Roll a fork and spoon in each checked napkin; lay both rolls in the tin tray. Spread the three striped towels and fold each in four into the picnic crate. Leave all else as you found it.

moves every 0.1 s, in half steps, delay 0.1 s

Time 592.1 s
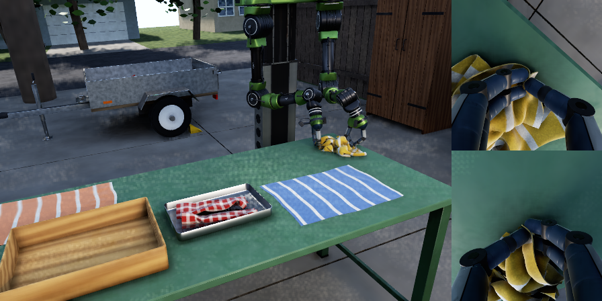C522 R604650646513599505508494600000t500495642i512506645m488507645e537607720 L649652645495600504582507443000t500506642i512493644m488493644e640604738

R498472501 L500470506497500497500
R498468501 L501466510496500495500
R496462499 L503462509495500493500
R496462499 L504464511495500493500
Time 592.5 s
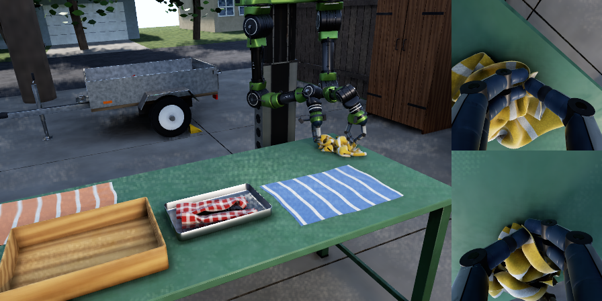C522 R604645646513599505508494600000t500495642i512506645m488507645e538607720 L649647645496600502582504443000t500506642i512493644m488493644e640604739

R496466499 L503468509495500493500
R498476501 L501478508
hold
hold
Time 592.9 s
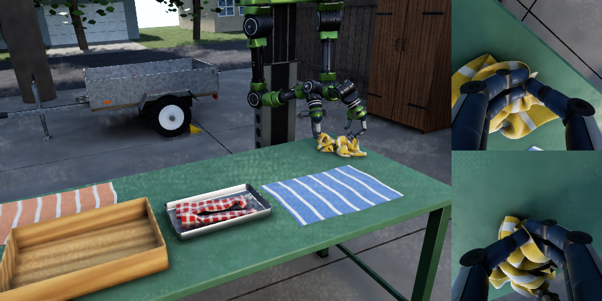C522 R603640645513599505508494600000t500495642i512506645m488507645e538607719 L649642647500600500582500443000t500506642i512493644m488493644e639605741

hold
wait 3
R499496503 L501494502
R499488503e502488499 L501486502e499488498
R499474503e502474499 L501472502e499474498
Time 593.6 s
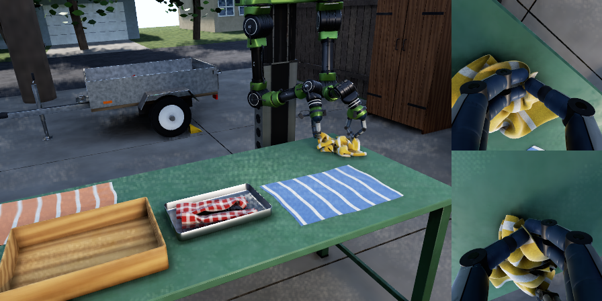C522 R603640645513599505508494600000t500495642i512506645m488507645e539607719 L649642647500600500582500443000t500506642i512493644m488493644e639605741

R499458503e502458499 L498458501e499458498
R499444503e503450497 L498444501e499450498
R499434503e505446496 L499434503e501446496
R501436502e505446496 L501436502e501446497
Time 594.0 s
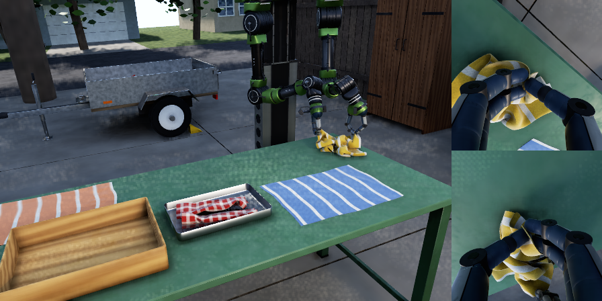C522 R603634646513599505508494600000t500495642i512506645m488507645e539602719 L649636647500600500582500443000t500506642i512493644m488493644e639599741

R501440502e503446497 L501440502e499446498
R501444502e501446497 L501444502e499446498
R498444501e501446497 L499444503e499446498
R498448501e502446499 L499446503e499446498
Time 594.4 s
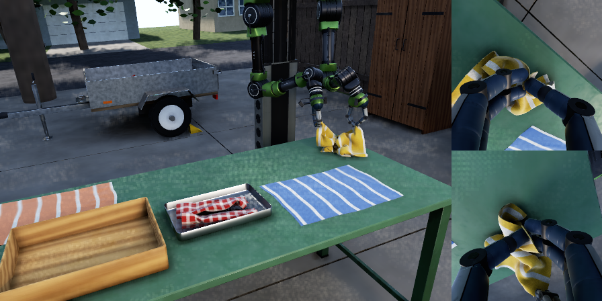C522 R603624646513599505508494600000t500495642i512506645m488507645e539593719 L649626647500600500582500443000t500506642i512493644m488493644e639591741

R499448503e502446499 L499448503e499446498
R499448503e502446499 L501448502e499446498
R501446502e502446499 L501448502e499446498
R501446502e502446499 L500446500e499446498
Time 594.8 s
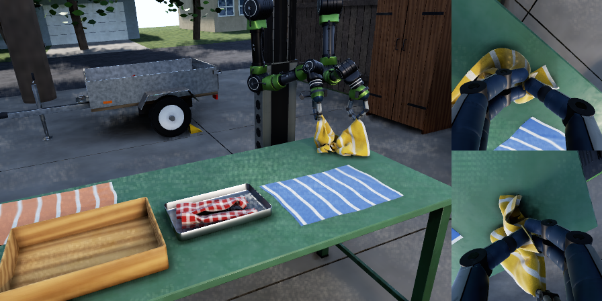C522 R603615646513599505508494600000t500495642i512506645m488507645e539584719 L649617647500600500582500443000t500506642i512493644m488493644e639582741

R501446502e502446499 L498446501e499446498
R499444503e502446499 L498444501e499446498
R499446503e502446499 L499446503e500446500
R499452503e500446500 L499452503e501446502
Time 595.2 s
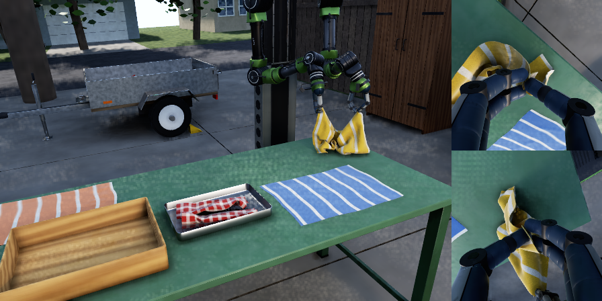C522 R603606645513599505508494600000t500495642i512506645m488507645e539575719 L649609646500600500582500443000t500506642i512493644m488493644e639573741

R499466503e498454501 L501466502e501454502
L501480502
hold
hold
